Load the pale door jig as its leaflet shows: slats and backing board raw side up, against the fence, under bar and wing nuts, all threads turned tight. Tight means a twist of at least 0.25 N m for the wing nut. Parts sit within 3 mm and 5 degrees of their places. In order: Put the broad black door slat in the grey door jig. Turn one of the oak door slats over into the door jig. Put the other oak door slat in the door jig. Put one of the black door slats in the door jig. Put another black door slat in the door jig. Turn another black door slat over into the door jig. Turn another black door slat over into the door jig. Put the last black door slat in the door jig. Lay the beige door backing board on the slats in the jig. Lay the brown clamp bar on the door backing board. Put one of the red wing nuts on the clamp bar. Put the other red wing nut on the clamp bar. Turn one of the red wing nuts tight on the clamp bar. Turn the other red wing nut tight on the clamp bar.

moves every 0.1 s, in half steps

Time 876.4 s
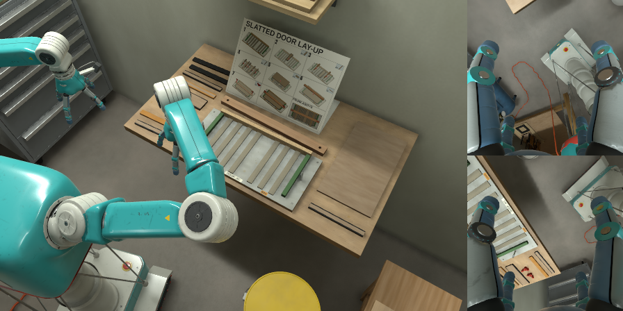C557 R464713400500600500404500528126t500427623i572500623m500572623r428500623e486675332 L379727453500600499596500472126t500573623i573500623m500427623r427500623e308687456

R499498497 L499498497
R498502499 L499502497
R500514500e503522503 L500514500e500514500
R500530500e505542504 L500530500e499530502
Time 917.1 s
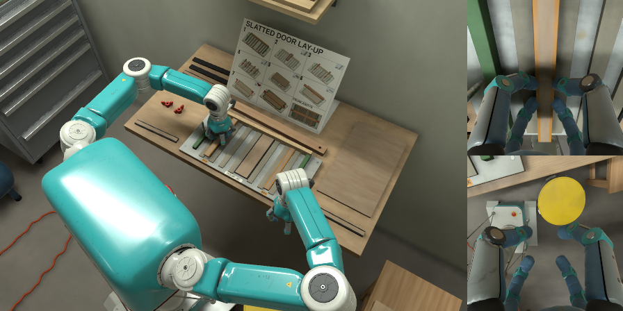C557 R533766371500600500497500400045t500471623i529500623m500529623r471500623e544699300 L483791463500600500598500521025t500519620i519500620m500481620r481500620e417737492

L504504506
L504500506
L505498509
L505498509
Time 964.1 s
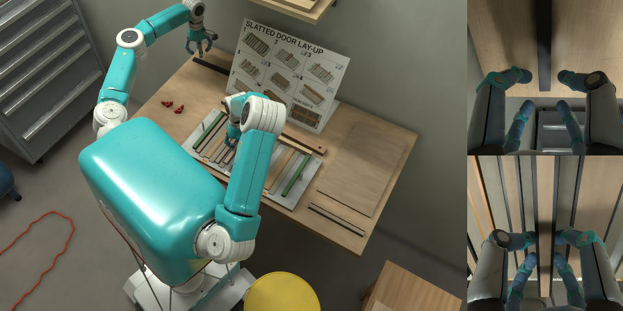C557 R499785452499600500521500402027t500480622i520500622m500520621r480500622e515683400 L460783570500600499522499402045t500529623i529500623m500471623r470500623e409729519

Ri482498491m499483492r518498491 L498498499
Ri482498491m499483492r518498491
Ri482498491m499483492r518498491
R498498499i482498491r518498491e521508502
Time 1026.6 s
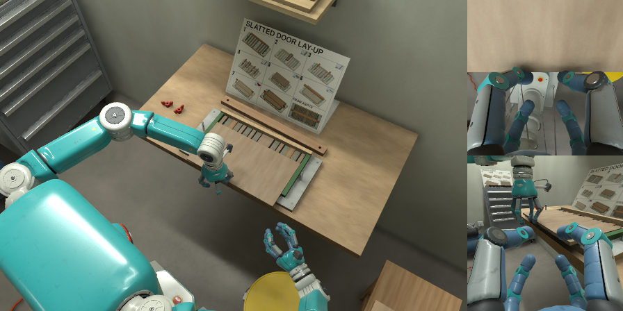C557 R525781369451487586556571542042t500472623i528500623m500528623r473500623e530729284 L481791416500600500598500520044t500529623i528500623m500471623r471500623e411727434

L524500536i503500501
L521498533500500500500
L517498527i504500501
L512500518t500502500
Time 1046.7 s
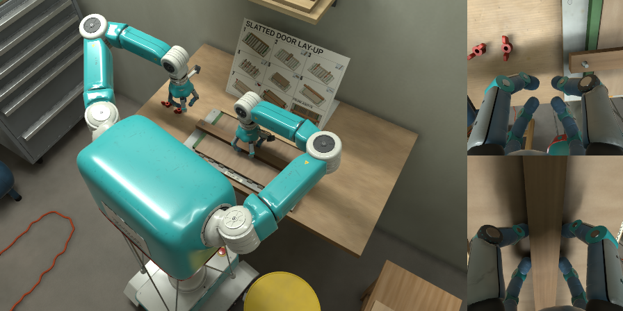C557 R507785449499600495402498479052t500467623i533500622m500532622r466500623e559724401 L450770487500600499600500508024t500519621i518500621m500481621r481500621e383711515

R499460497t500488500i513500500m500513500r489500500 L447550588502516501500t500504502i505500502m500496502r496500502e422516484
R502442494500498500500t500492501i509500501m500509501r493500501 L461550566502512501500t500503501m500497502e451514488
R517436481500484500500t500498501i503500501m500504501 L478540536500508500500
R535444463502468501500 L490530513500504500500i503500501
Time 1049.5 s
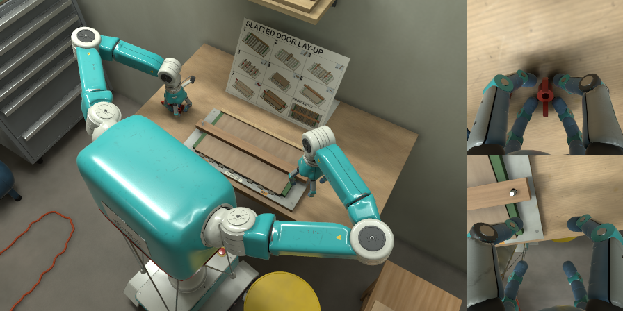C557 R552765402500600500505500400072t500457624i543500623m500543623r457500624e576717334 L441797502500600501600500496031t500523623i523500623m500478623r478500623e373723514

hold
hold
hold
Lt500492500i492500500m500508500r507500500
Lt500493498i491500497m500509497r508500497
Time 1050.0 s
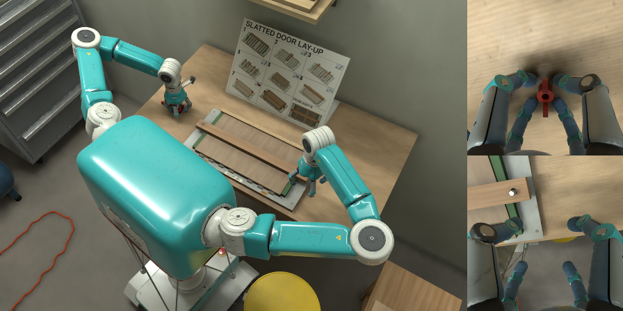C557 R552765402500600500505500400072t500457624i543500623m500543623r457500624e576717334 L441797502500600501600500496031t500522623i522500623m500478623r478500623e373723514

Lt500480489i472500484m500528484r528500484
Lt500471478i461500466m500540466r540500466
L499494497t500471477i462500464m500538464r538500464
L499482497t500473479i464500466m500536466r537500466
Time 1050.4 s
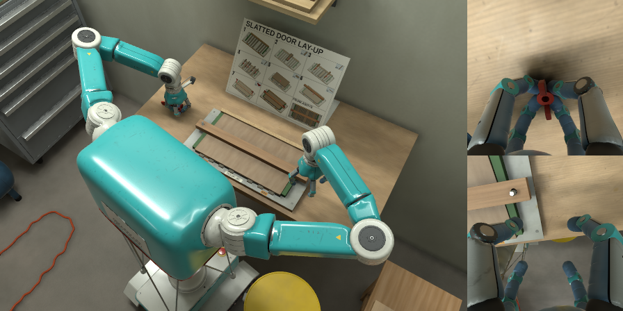C557 R552765402500600500505500400072t500457624i543500623m500543623r457500624e576717334 L441797502500600500600500496011t500512620i512500619m500488619r487500619e373723514

L503464497i464500467
L509446493
L527434483500498500500
L553434468498494499500e554476510
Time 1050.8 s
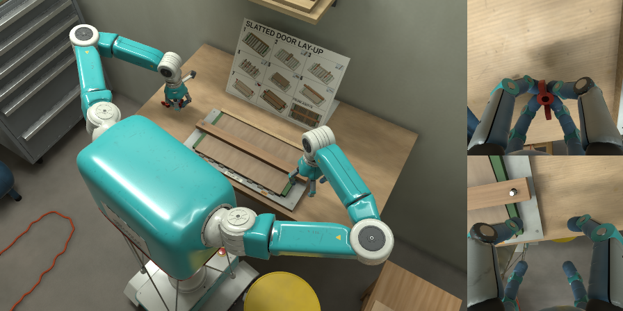C557 R552765402500600500505500400072t500457624i543500623m500543623r457500624e576717334 L444787500500600501600500496011t500512620i512500619m500488619r488500620e374719514

L578440455498492499500e587478515
L594446447500490500500
L600454443500490500500
L604466440500490500500
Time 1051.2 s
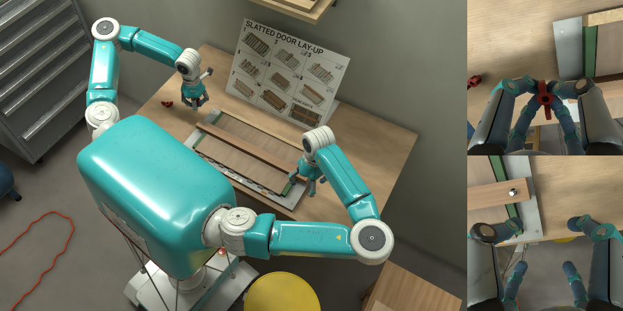C557 R552765402500600500505500400072t500457624i543500623m500543623r457500624e576717334 L463776489500600500600500503011t500512620i512500619m500488619r488500620e397715517

L606478441500488500500
L609490438498488499500e626498475
L610500436498490499500e621500465
L610504436501490498500e617502454
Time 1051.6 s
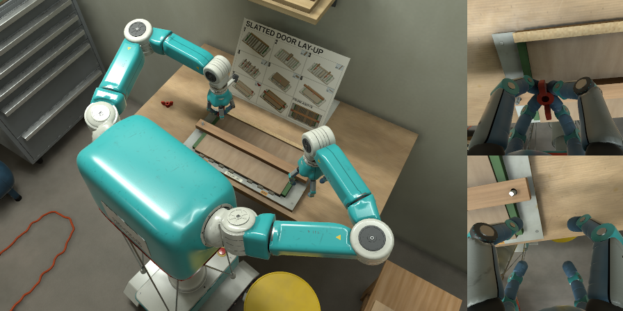C557 R552765402500600500505500400072t500457624i543500623m500543623r457500624e576717334 L487774476499600499599501512011t500512620i512500619m500488619r487500620e424715512

L604508440501488498500
L595512445501490498500
L573520457499492497500
L544530473
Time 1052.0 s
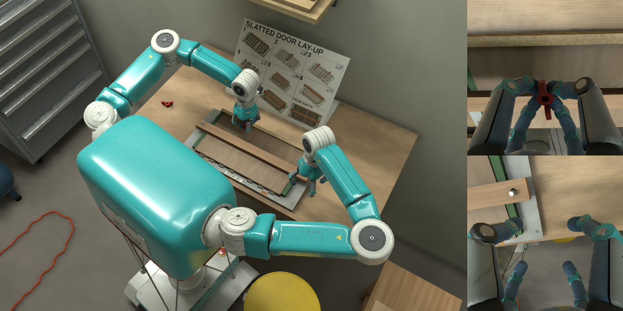C557 R552765402500600500505500400072t500457624i543500623m500543623r457500624e576717334 L506776465500600500598500518011t500512620i512500619m500488619r487500620e445717500

L520538489
L506542496500500500500
L501536498
L498528499
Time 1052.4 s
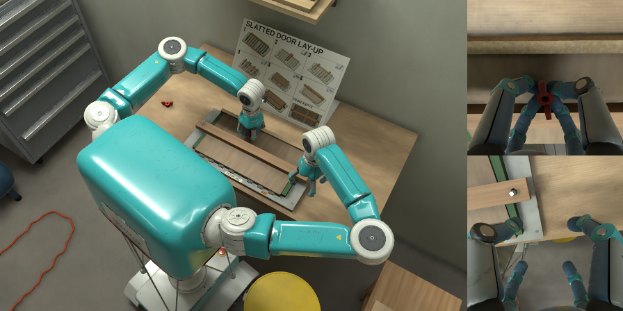C557 R552765402500600500505500400072t500457624i543500623m500543623r457500624e576717334 L511786463500600499598500520011t500512620i512500619m500488619r488500620e448723499

L497518501
L498510499
hold
hold
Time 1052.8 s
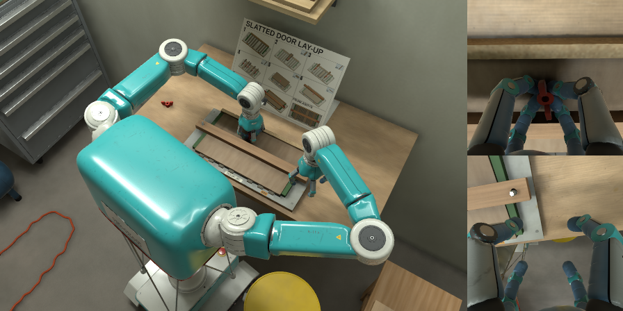C557 R552765402500600500505500400072t500457624i543500623m500543623r457500624e576717334 L511789463500600499598500520011t500512620i512500619m500488619r488500620e448724499

hold
Rt500509500i492500500m500492500r508500500 Lt500485491i478500486m500521486r522500485
Rt500512500i488500500m500488500r512500500 Lt500501500i499500500m500501500r501500500
Rt500513500i488500500m500488500r512500500 L498494499t500501500i501500500m500499500r499500500
Rt500513500i488500500m500488500r513500500 L498492499t500502500i502500500m500498500r498500500
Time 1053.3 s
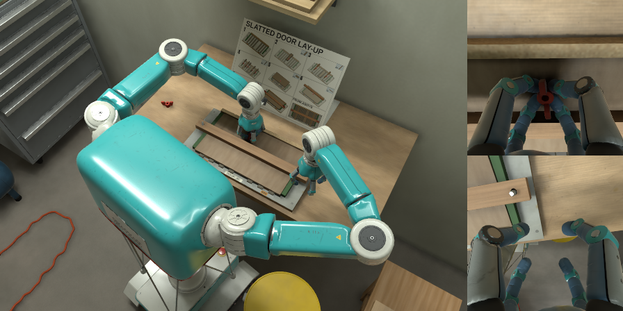C557 R552765402500600500505500400052t500468624i533500623m500534623r466500624e576717334 L511789463500600499598500520015t500515621i514500621m500486621r486500621e448724499

Rt500507500i489500500m500489500r507500500 L498480499i501500499
Rt500505500i494500500m500495500r507500500 L498464499
Rt500503499i498500499m500498499r504500499 L495444502t500500499m500500499
Rt500508497i491500497m500491497r511500496 L484432506500496500500
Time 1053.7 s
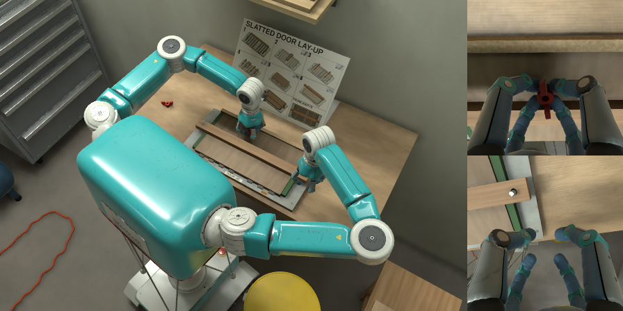C557 R552765402500600500505500400036t500476624i525500623m500525623r474500624e576717334 L510784463500600499598500520018t500516621i515500620m500485620r484500620e447720499

R497498503t500501500i498500500m500498500r502500500 L458442521500492500500
R492498509 L429464539500488500500r500500499
R476498531500498500500t500497501r497500501 L405480555500482500500
R459498556500496500500 L391490562500480500500
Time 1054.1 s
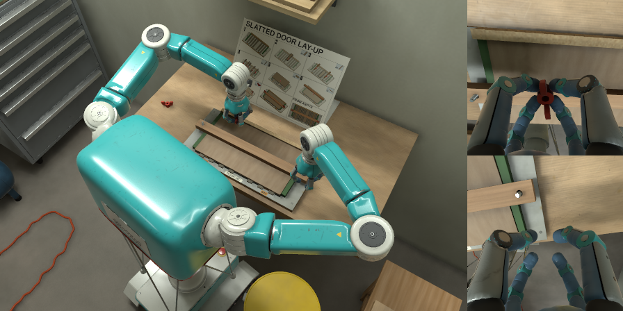C557 R550765406499600500506500400031t500478623i522500623m500522623r478500623e577717338 L496773471501600500596499529018t500516620i515500620m500485620r484500620e433715508

R443500582501494498500 L385496566500478500500
R432500599501492498500e496504633 L384498568499478502500
R425500605500492500500 L383500566499478502500
R424500607500492500500 L382502567500478500500e363492509
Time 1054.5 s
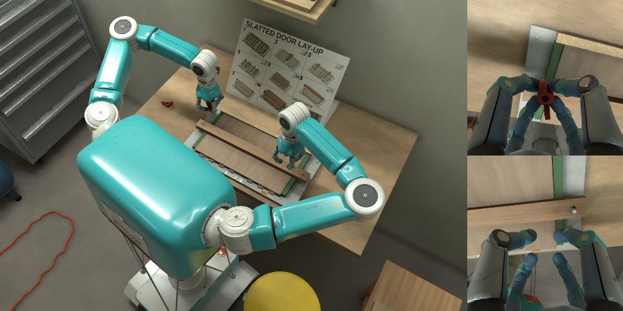C557 R536766426500600500511500401032t500477623i522500623m500523623r477500623e576719365 L471773486501600499590500544018t500516620i515500620m500485620r484500620e405714516

R424500607501492498500 L382506567502480501500e360492497
R424500607503492499500 L382508567501480503500r501500500e361496484
R425500605502494501500 L380508567499478502500e365496469
R428504602502494501500 L384512564500478500500
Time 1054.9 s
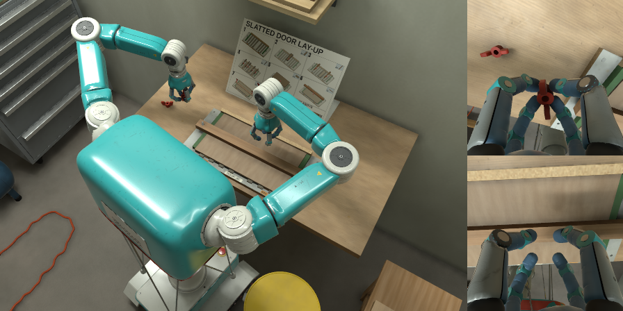C557 R520767449499600499516499401032t500477623i522500623m500523623r477500623e564720393 L446775501500600500581500558018t500516620i515500620m500485620r484500620e374713513

R440514585503494499500 L403520554500482500500
R455522561503494499500 L427528543499488502500r501500500
R477526534 L459528524501492503500
R493524512 L483524508502496501500
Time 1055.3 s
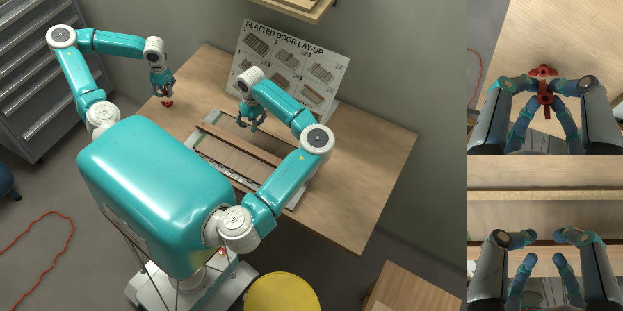C557 R510771464500600500520500402032t500477623i522500623m500523623r477500623e553722406 L429781510500600500575500566018t500516620i515500620m500485620r484500620e358713506

L496512500
R499500497
R498498499500500500500
L501498498
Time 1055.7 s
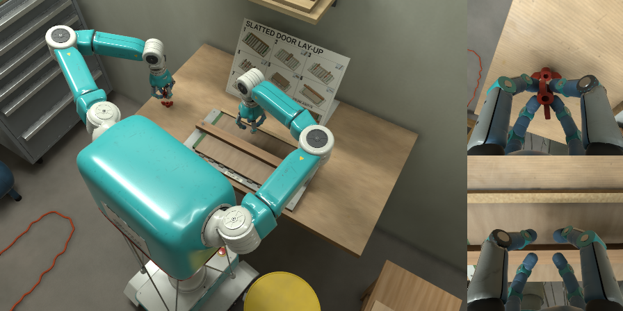C557 R510773464500600500520500402032t500477623i522500623m500523623r477500623e553723406 L429783511500600500575500566018t500516620i515500620m500484620r484500620e358714506

hold
R499496497
hold
R504496491 Lt500498503i502500503m500501503r494500503
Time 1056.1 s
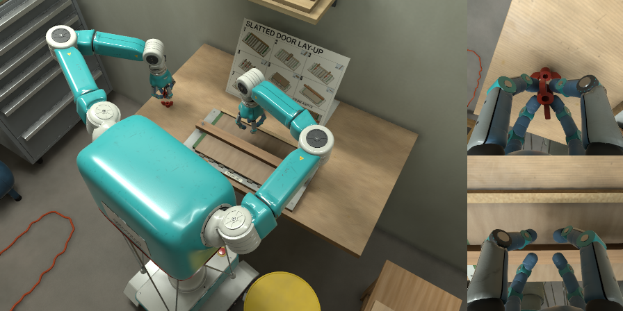C557 R510773464500600500520500402032t500477623i522500623m500523623r477500623e553723406 L429783511500600500575500566018t500516620i515500620m500484620r484500620e358714506

R515494476500502500500 Lt500496503m500503503
R531492452500504500500 L504494495500502500500t500500503i500500503m500499503
R551488426500504500500 L513492490i497500501m500498501
R563486407500506500500 L535484478500506500500t500502500i496500500
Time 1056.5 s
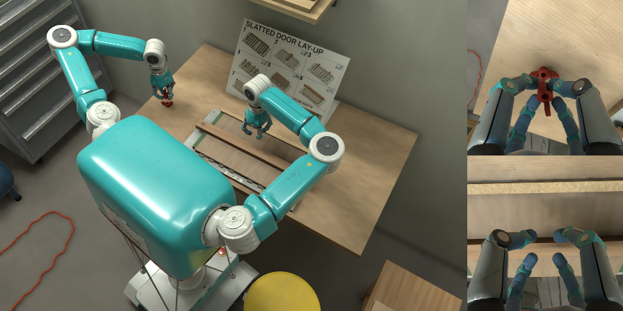C557 R515772457500600500518500402032t500477623i522500623m500523623r477500623e561723397 L430783510500600500575500566017t500515623i517500623m500484623r479500623e359714507

R567484398500506500500 L565474460500512500500t500497498i497500498m500504498r503500499
R569484394500508500500 L587468448500516500500t500491496i490500495m500512495r511500496e588498538
R571484393497508501500 L601466441500518500500t500497500i498500500m500503500r502500500e611494536
R571482395497506501500 L605468436500520500500m500501502r502500502
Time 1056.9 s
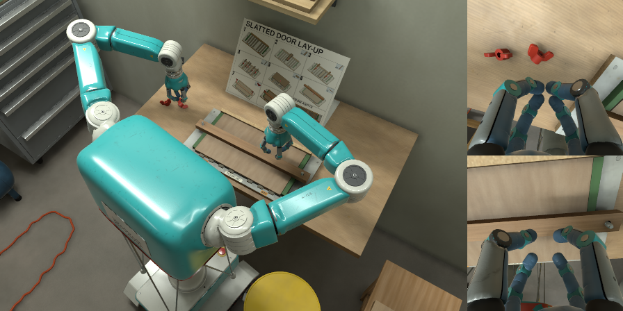C557 R530769435500600501513501401032t500477623i522500623m500523623r477500623e574721373 L445778502500600500581500559007t500510621i510500621m500489621r484500621e377714514

R571484395500506500500 L606472434500520500500r500500502
R567484398500508500500 L606478434500520500500r503500501
R563484403498508499500 L605486436501520498500t500499499i498500499m500503498r503500498
R551486420 L605492436501520498500t500500501i500500501m500500499r503500500e626500484
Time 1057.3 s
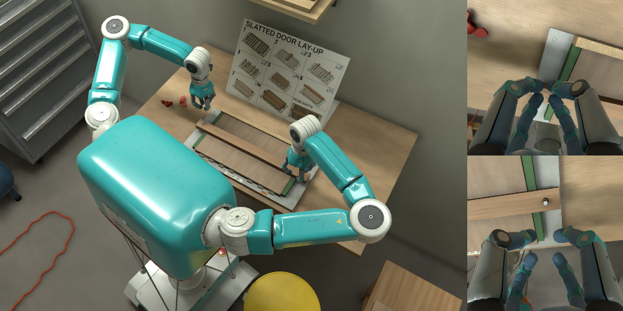C557 R547766410500600501507501400032t500477623i522500623m500523623r477500623e577718344 L471773486500600500590500544010t500512623i512500623m500488623r485500623e406714516

R538490442499504502500 L608498435500520500500e627498471
R521494466 L611504434500520500500t500501501i501500501
R508496486 L611506434501520498500m500499501r501500500
L601508441499520497500
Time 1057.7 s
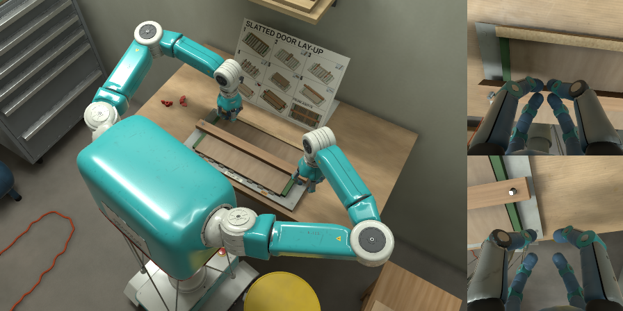C557 R553765402499600500505501400032t500477623i522500623m500523623r477500623e575717333 L496774472499600500596501530011t500512624i512500623m500488623r487500623e433715508

L588514446498518499500
L565524460501512498500
L536534476501506498500
L513540490
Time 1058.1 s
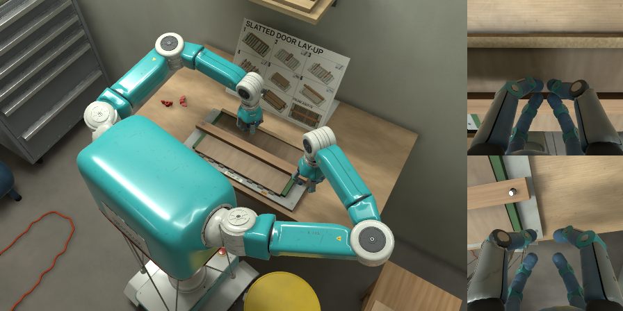C557 R553765402500600500505500400032t500477623i522500623m500523623r477500623e576716333 L510779463500600500598500520011t500512624i512500623m500487623r487500623e448719499

L501542498
L500538500
L498526499
L498516499
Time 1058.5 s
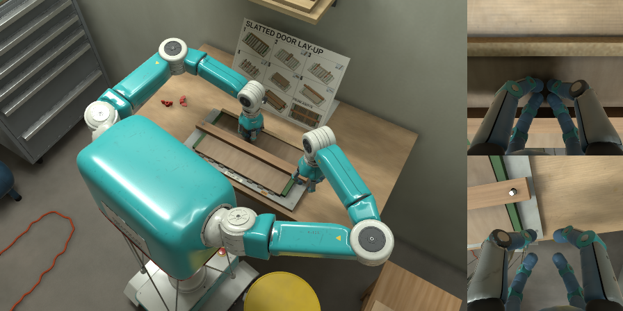C557 R553765402500600500505500400032t500477623i522500623m500523623r477500623e576717333 L511788463500600500598500520011t500512624i512500623m500487623r487500623e448724499

L498508499
L499504497
hold
hold
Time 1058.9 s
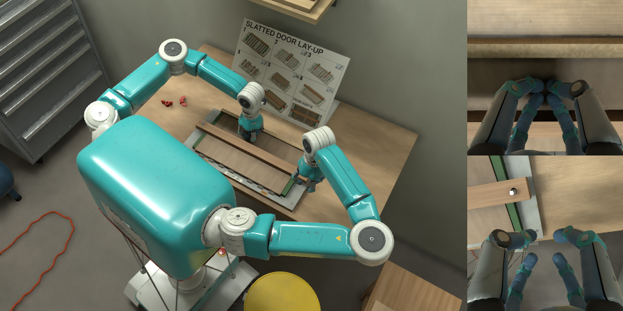C557 R552765402500600500505500400032t500477623i522500623m500523623r477500623e576716333 L511789463500600500598500520011t500512623i512500623m500488623r487500623e448724499

hold
L498490499t500504500i505500500m500496500r496500500
L498472499t500512499i513500500m500488500r490500500
L493446501i511500500m500489500
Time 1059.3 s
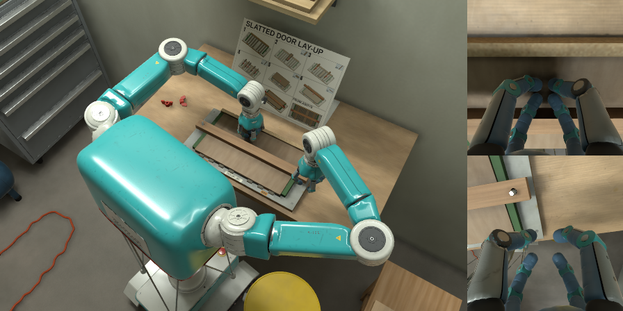C557 R553765402499600500505500400032t500477623i522500623m500523623r477500623e576717333 L511786463500600500598500520019t500517623i516500623m500484623r484500623e448723499

L479434508t500507500i507500500m500493500
L452444525500494500500t500502500
L425462544500490500500
L401476558500488500500t500499500
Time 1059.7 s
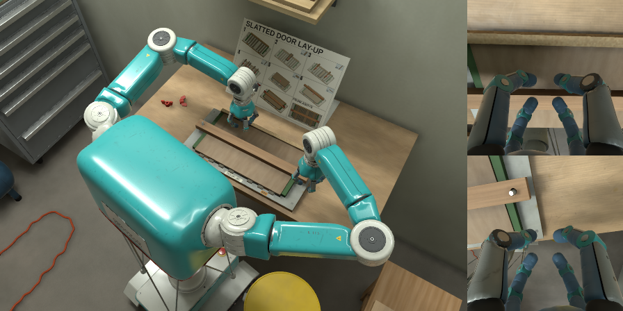C557 R553765402499600500505500400032t500477623i522500623m500523623r477500623e576717333 L501775469500600500597500524032t500523623i523500623m500477623r478500623e438716505

L388486565500486500500
L382492567500486500500
L383494566499486502500e370490534
L385496566501486503500e370488521
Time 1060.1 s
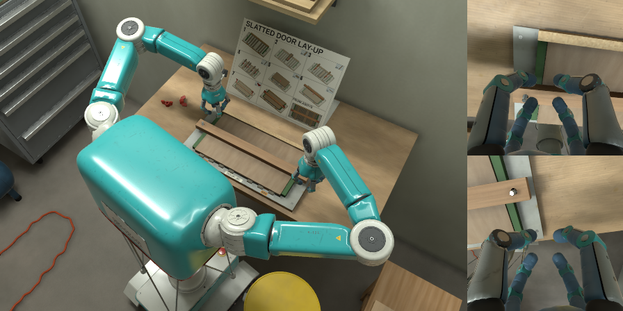C557 R552765402499600500505500400032t500477623i522500623m500523623r477500623e576717333 L476773483501600500594499534032t500523623i523500623m500477623r477500623e411714515

L385502566501486503500e368496509
L382506569499486502500e360500497
L382508567500486500500e364498482
L385508566500486500500e368496468
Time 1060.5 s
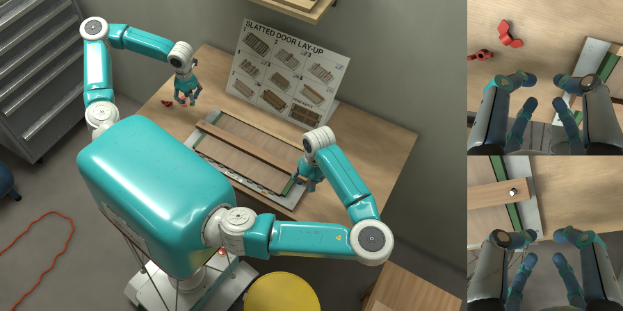C557 R552765402499600500505500400032t500477623i522500623m500523623r477500623e576716333 L451775498500600500590500544032t500523623i523500623m500477623r477500623e381713515

L388512565499486502500e378496459
L405520555501488503500
L428528541502492501500
L459530524500496500500
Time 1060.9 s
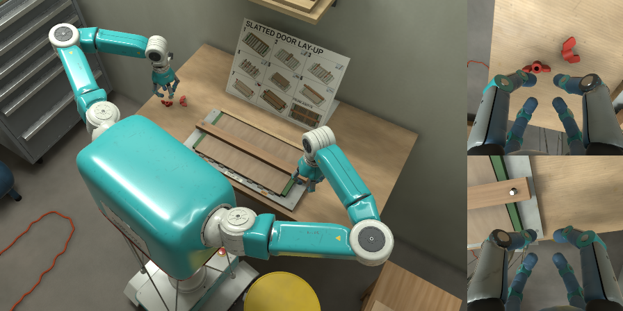C557 R552765402500600500505500400032t500477623i522500623m500523623r477500623e576716333 L431780510500600500586500551032t500523623i523500623m500477623r477500623e360713507

L483524510
L497512501
hold
L498498499
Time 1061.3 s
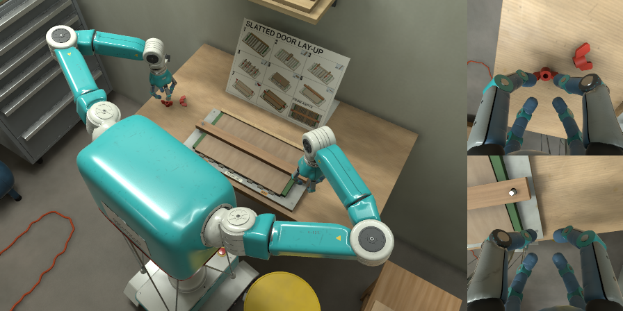C557 R553765402500600500505500400032t500477623i522500623m500523623r477500623e576716333 L429783511500600500585500552032t500523623i523500623m500477623r477500623e358714506

L498498499
hold
hold
hold
L502498501
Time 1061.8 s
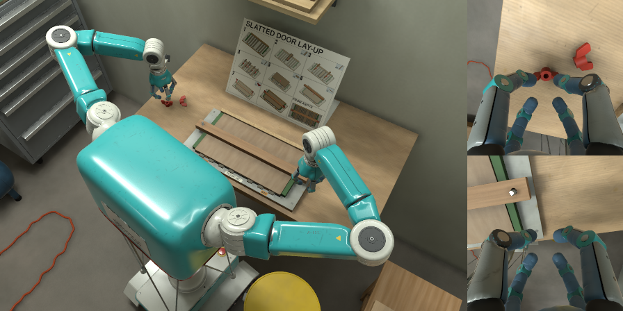C557 R552765402500600500505500400032t500477623i522500623m500523623r477500623e576716333 L429783511500600500585500552032t500523623i523500623m500477623r477500623e358714506

hold
hold
hold
L499506497500498500500
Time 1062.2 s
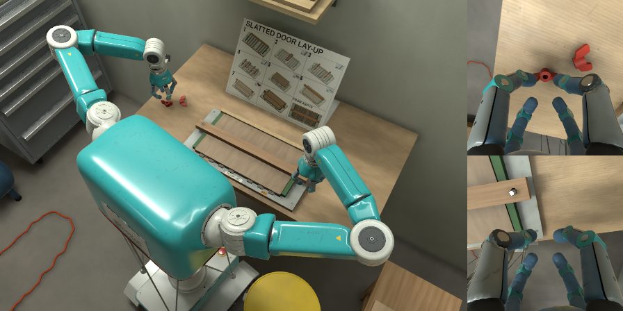C557 R552765402500600500505500400032t500477623i522500623m500523623r477500623e576716333 L429784512500600500585500552032t500523623i523500623m500477623r477500623e358714506

L498516495500496500500
L499526493502496501500
L499534493502496501500
L497538497500496500500
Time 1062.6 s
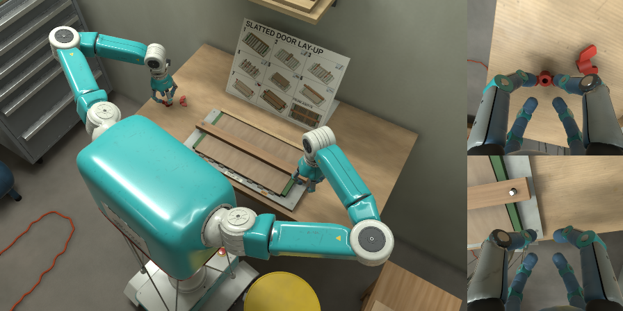C557 R552765402500600500505500400032t500477623i522500623m500523623r477500623e576716333 L429789510499600500584500554032t500523623i523500623m500477623r477500623e359716507

L498536499
L500528500
L501520498
L498512499
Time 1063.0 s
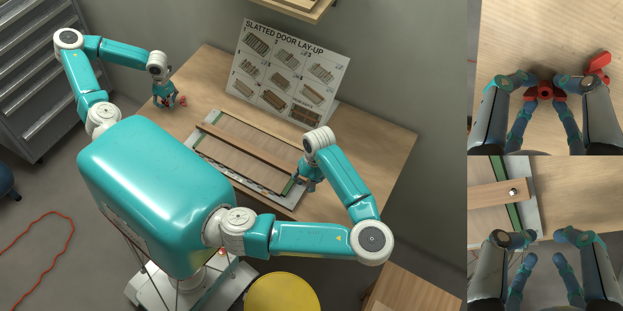C557 R553765402500600500505500400032t500477623i522500623m500523623r477500623e576716333 L429796510499600500583500555032t500523623i523500623m500477623r477500623e361719509

L498506499
hold
L498502499
hold
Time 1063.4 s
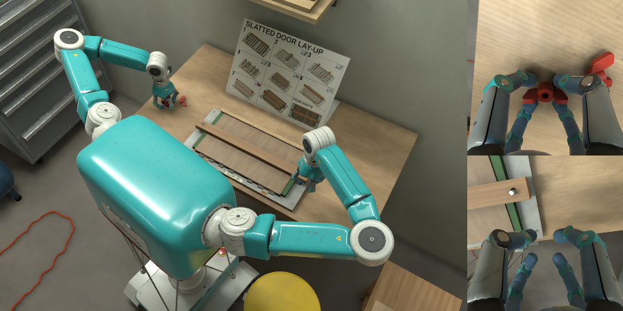C557 R552765402500600500505500400032t500477623i522500623m500523623r477500623e576716333 L429797510500600500583500555032t500523623i523500623m500477623r478500623e361719509

hold
Lt500492500i492500500m500508500r508500500
Lt500498499i496500499m500503499r503500499
Lt500492497i487500495m500513495r513500495
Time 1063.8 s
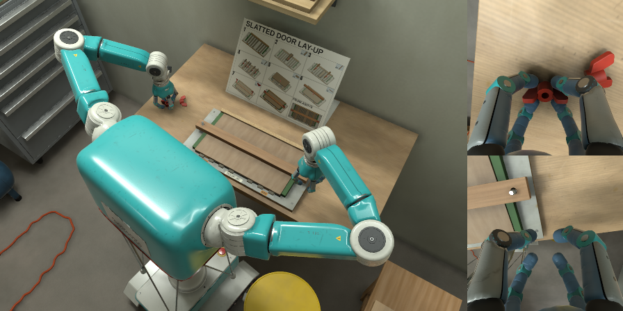C557 R552765402500600500505500400032t500477623i522500623m500523623r477500623e576716333 L429797510500600500583500555025t500519623i520500623m500480623r480500623e361719509

Lt500485492i477500488m500522488r522500488
Lt500481490i474500484m500526484r526500484
Lt500484491i478500486m500520487r522500486
L500492500i478500486m500519488r521500487
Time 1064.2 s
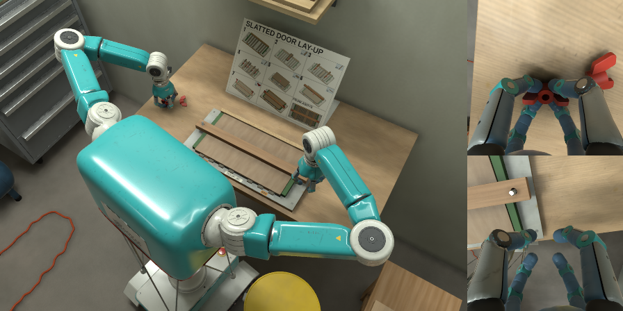C557 R552765402500600500505500400032t500477623i522500623m500523623r477500623e576716333 L429797510500600500583500555013t500515621i514500620m500488619r488500620e361719509

L500484500
L503466497
L508446492
L528434481501504498500
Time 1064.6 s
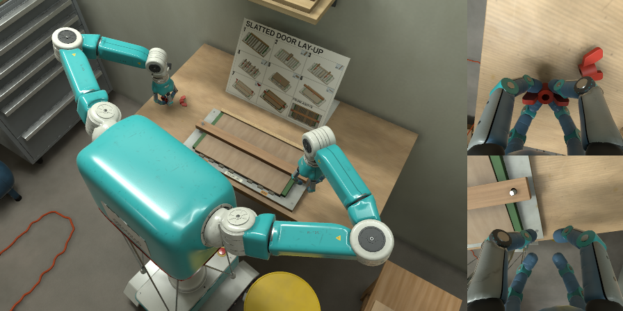C557 R552765402500600500505500400032t500477623i522500623m500523623r477500623e576716333 L429793510500600500583500555013t500515621i514500620m500488619r487500620e360717508

L556438465500508500500e546484520
L581444452500512500500e580490532
L595450445500514500500e601492534
L602458439500514500500
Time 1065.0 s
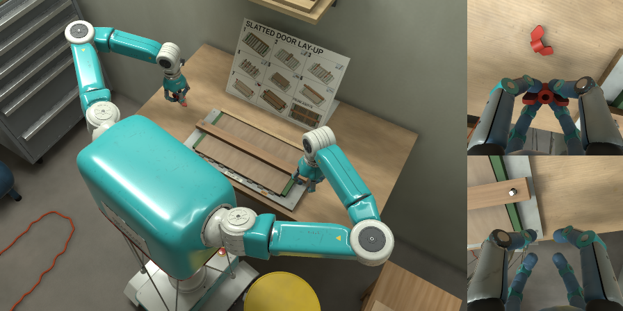C557 R553765402500600500505500400032t500477623i522500623m500523623r477500623e576716333 L446779501500600500588500548013t500514621i514500620m500488619r487500620e375714514

L605466438500514500500
L607474437500514500500
L607482437498514499500
L608490435498514499500e629498487
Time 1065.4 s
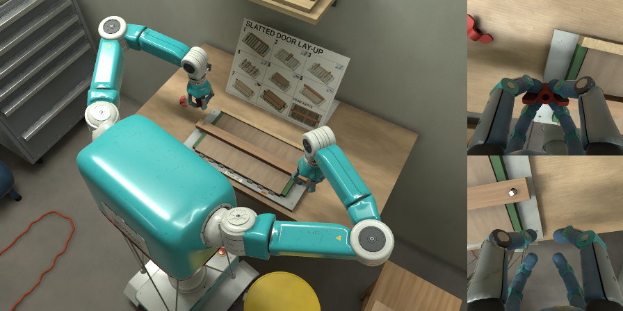C557 R553765402500600500505500400032t500477623i522500623m500523623r477500623e576716333 L469774487500600500592500539013t500514621i514500620m500488619r488500620e403715516

L611496434501514498500
L611502434501516498500
L608504435500516500500i477501485m501518489r520501487
L603508437501514498500
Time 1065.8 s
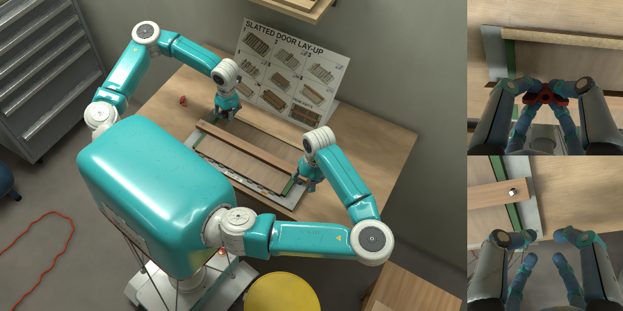C557 R553765402500600500505500400032t500477623i522500623m500523623r477500623e576716333 L493774473499600500596501528013t500514621i514500620m500488619r487500620e431715509

L597512441501512498500
L575520456499510497500
L543530475499506497500
L518538488
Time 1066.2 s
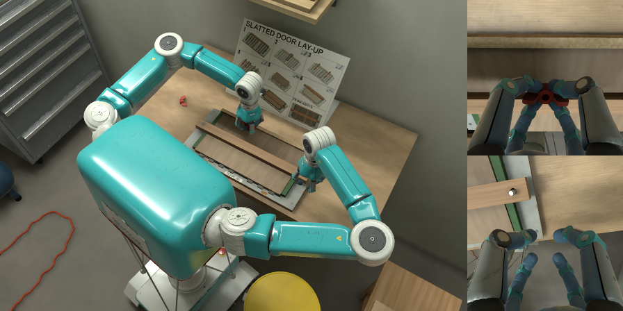C557 R553765402500600500505500400032t500477623i522500623m500523623r477500623e576716333 L510779464500600500598500521013t500514621i514500620m500488620r487500620e447720499

L506542496
L501538498
L498526499
L498516499
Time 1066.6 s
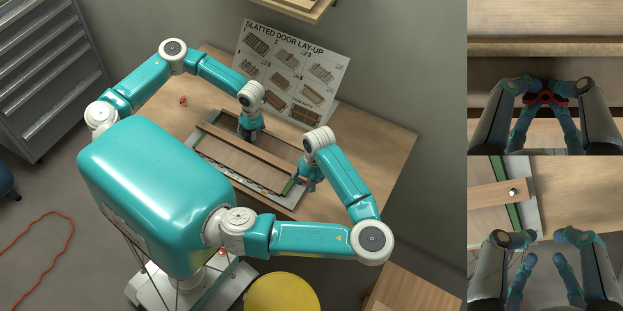C557 R553765402500600500505500400032t500477623i522500623m500523623r477500623e576716333 L511788463501600500598500520013t500514621i514500620m500488620r487500620e448724499

L498510499i477501485m501518489r520501487
Li477501485m501518489r520501487
Li477501485m501518489r520501487
Li477501485m501518489r520501487
